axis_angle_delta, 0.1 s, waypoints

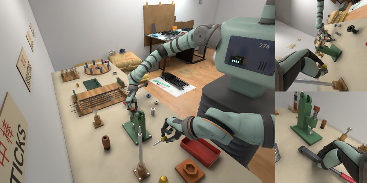R 443 -368 19, -7 39 -92, 98 18 0, 9, tips 13 27 105, 18 48 105, 4 48 106. L 535 -26 162, 28 -22 -93, 9 97 -21, 3, tips 12 -29 104, 13 -53 105, 5 -38 52. Camera 806 206 578, -48 -70 -53, -81 58 -4

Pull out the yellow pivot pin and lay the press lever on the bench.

right position: 0.0 0.0 0.8; rotation: -0.36 -0.06 -0.93 0.5; gripper: 1.3; thumb: 0.0 -0.2 0.0; index: 0.0 0.3 0.0; middle: 0.0 0.4 0.0
left position: 0.0 0.1 0.0; rotation: -0.15 -0.27 -0.95 0.5; gripper: 0.0; thumb: 0.2 -0.8 -0.2; index: 0.1 0.8 -0.2; middle: 0.0 0.0 0.0
